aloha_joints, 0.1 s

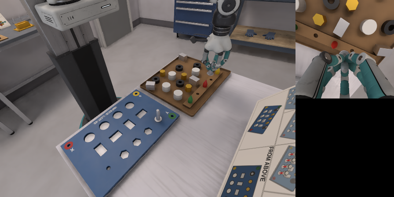R joints -24 65 65 0 50 -36, 678 275 108, 1 0 -100, 50 86 1, 11, tips 0 -14 146, 13 -4 147, 7 10 147, -8 10 146, -13 -4 147. Torso joints 807. Camera 874 -326 513, -51 48 -71, 74 67 -8
[-0.417, 1.126, 1.139, 0.001, 0.866, -0.628, 0.07, 0.000, -0.014, 0.146, 0.013, -0.004, 0.147, 0.007, 0.010, 0.147, -0.008, 0.010, 0.146, -0.013, -0.004, 0.147, 0.807]

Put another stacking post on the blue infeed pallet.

[-0.354, 1.033, 1.267, 0.001, 0.836, -0.691, 0.00, 0.000, -0.004, 0.141, -0.002, 0.001, 0.138, -0.002, -0.004, 0.138, 0.001, -0.002, 0.137, 0.002, 0.001, 0.138, 0.807]
